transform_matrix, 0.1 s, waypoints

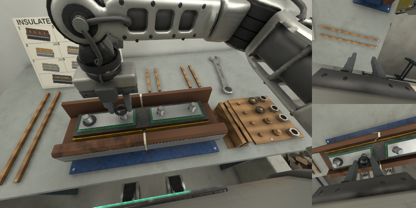R 312 58 182, 0 0 -100, 0 -100 0, 36. L 302 440 231, -1 0 -100, -100 0 1, 44. Base. Head -8 53. Camera 114 -10 442, 60 -8 -79, -14 -99 0
right matrix: 1.000 0.002 -0.001 0.312 0.002 -1.000 0.001 0.058 -0.001 -0.001 -1.000 0.182; gripper: 0.036
left matrix: -0.002 -1.000 -0.006 0.302 -1.000 0.002 -0.001 0.440 0.001 0.006 -1.000 0.231; gripper: 0.044
base: 0.000 0.000 0.000
head: -0.140 0.919

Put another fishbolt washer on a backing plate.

right matrix: 1.000 0.008 0.002 0.313 0.008 -1.000 0.005 0.058 0.002 -0.005 -1.000 0.168; gripper: 0.026
left matrix: 0.004 -1.000 -0.007 0.302 -1.000 -0.004 -0.012 0.439 0.012 0.007 -1.000 0.231
head: -0.150 0.918
